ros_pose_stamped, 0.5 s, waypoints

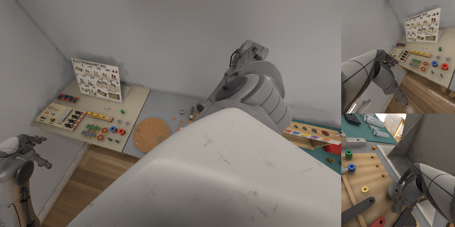R 139 -436 33, 0 0 -100, -87 49 0, 28, tips 14 19 124, 17 80 124, 7 47 69, -11 45 61. L 498 233 393, 0 0 -100, -100 0 0, 104, tips 9 10 133, 25 -112 135, 6 -113 135, -11 -113 131. Base. Head -44 60. Camera 102 -48 840, 36 -35 -87, -69 -72 0
right_pose: {position: {x: 0.1394, y: -0.4364, z: 0.0333}, orientation: {x: 0.504, y: -0.864, z: 0.001, w: 0.000}}
right_gripper: {position: 0.0284}
right_thumb: {thumb_x: 0.0143, thumb_y: 0.0189, thumb_z: 0.1239}
right_index: {index_x: 0.0166, index_y: 0.0796, index_z: 0.1238}
right_middle: {middle_x: 0.0070, middle_y: 0.0475, middle_z: 0.0690}
right_ring: {ring_x: -0.0109, ring_y: 0.0453, ring_z: 0.0612}
left_pose: {position: {x: 0.4976, y: 0.2333, z: 0.3925}, orientation: {x: 0.707, y: -0.707, z: -0.001, w: 0.000}}
left_gripper: {position: 0.1037}
left_thumb: {thumb_x: 0.0088, thumb_y: 0.0100, thumb_z: 0.1331}
left_index: {index_x: 0.0249, index_y: -0.1124, index_z: 0.1349}
left_middle: {middle_x: 0.0065, middle_y: -0.1126, middle_z: 0.1353}
left_ring: {ring_x: -0.0113, ring_y: -0.1133, ring_z: 0.1313}
base: {forward: 0.0000, left: 0.0000, turn_left: 0.000}
head: {pan: -0.768, tilt: 1.047}

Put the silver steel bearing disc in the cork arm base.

right_pose: {position: {x: 0.1396, y: -0.4371, z: 0.0458}, orientation: {x: 0.503, y: -0.864, z: 0.001, w: 0.001}}
right_gripper: {position: 0.0137}
right_thumb: {thumb_x: 0.0152, thumb_y: 0.0336, thumb_z: 0.1203}
right_index: {index_x: 0.0189, index_y: 0.0651, index_z: 0.1192}
right_middle: {middle_x: 0.0069, middle_y: 0.0479, middle_z: 0.0679}
right_ring: {ring_x: -0.0109, ring_y: 0.0470, ring_z: 0.0604}
left_pose: {position: {x: 0.4974, y: 0.2335, z: 0.3925}, orientation: {x: 0.707, y: -0.707, z: 0.000, w: 0.001}}
head: {pan: -0.767, tilt: 1.047}
